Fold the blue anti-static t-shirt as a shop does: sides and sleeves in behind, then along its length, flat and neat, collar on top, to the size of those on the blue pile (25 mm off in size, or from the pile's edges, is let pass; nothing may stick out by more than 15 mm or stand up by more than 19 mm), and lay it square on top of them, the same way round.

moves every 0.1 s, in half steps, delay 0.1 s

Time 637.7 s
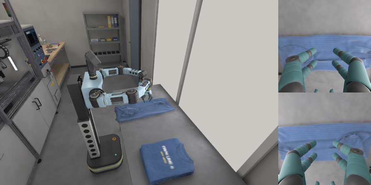C534 R522695514500600500404500473040t519472631i519528631m481528631r481472631e488634446 L511695555500600500596500527041t519529631i519472631m481471631r481528631e447648597

B505500500
B513500500
B521500501
B529500502
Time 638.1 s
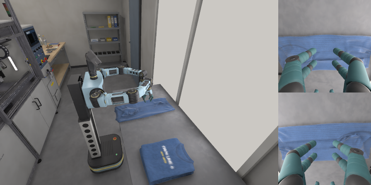C534 R525694515500600500404500473040t519472631i519528631m481528631r481472631e490634446 L513695556500600500596500527041t519529631i519472631m481471631r481528631e449648597

B537500502
B543500502
B546501502
B548501502
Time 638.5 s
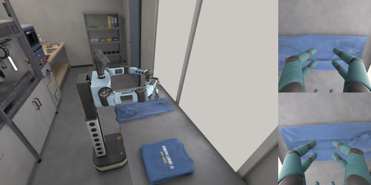C534 R541695520500600500404500473040t519472631i519528631m481528631r481472631e505634451 L530695561500600500596500528041t519529631i519472631m481471631r481528631e463648601

B550500502
B549500502
B546500502
B541500502
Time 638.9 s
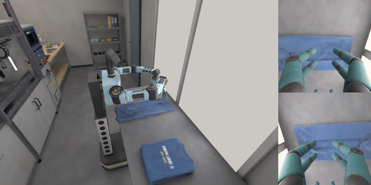C534 R562695527500600500404500472040t519472631i519528631m481528631r481472631e526634457 L550695568500600500596500528041t519529631i519472631m481471631r481528631e483648608

B536500502
B529500501
B521500501
B512500501
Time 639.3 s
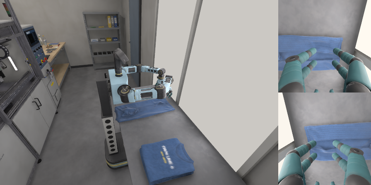C534 R576695531500600500404500472040t519472631i519528631m481528631r481472631e542634461 L564695572500600500596500529041t519529631i519472631m481471631r481528631e498648612

hold
hold
hold
hold
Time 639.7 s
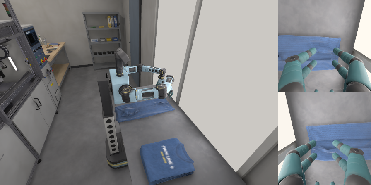C534 R577695532500600500404500472040t519472631i519528631m481528631r481472631e545634462 L565695573500600500596500529041t519529631i519472631m481471631r481528631e501648613

hold
hold
hold
R496498498
